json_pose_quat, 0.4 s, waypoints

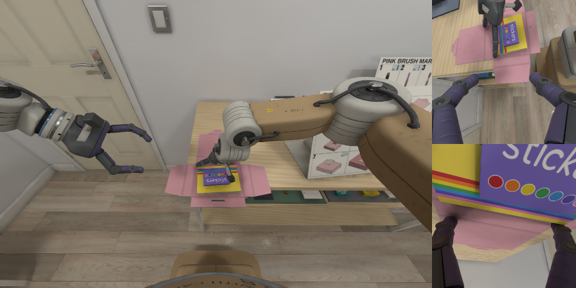R 462 -4 14, 49 15 -86, -30 95 0, 126, tips 0 -76 145, 0 77 145. L 361 197 175, 20 -65 -74, -97 0 -26, 73, tips 0 45 146, 0 -45 147. Base. Head 0 46. Camera 112 1 469, 69 0 -72, 0 -100 0
{"right": {"position": [0.462, -0.004, 0.014], "rotation": [0.265, -0.145, 0.952, 0.039], "gripper": 0.126, "thumb": [0.000, -0.076, 0.145], "index": [0.000, 0.077, 0.145]}, "left": {"position": [0.361, 0.197, 0.175], "rotation": [0.154, 0.626, -0.690, 0.328], "gripper": 0.073, "thumb": [0.000, 0.045, 0.146], "index": [0.000, -0.045, 0.147]}, "base": [0.000, 0.000, 0.000], "head": [-0.002, 0.801]}

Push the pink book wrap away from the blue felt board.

{"right": {"position": [0.455, -0.001, 0.009], "rotation": [0.258, -0.146, 0.954, 0.039], "gripper": 0.111, "thumb": [0.000, -0.062, 0.149], "index": [0.000, 0.066, 0.149]}, "left": {"position": [0.362, 0.197, 0.175]}, "head": [0.001, 0.801]}
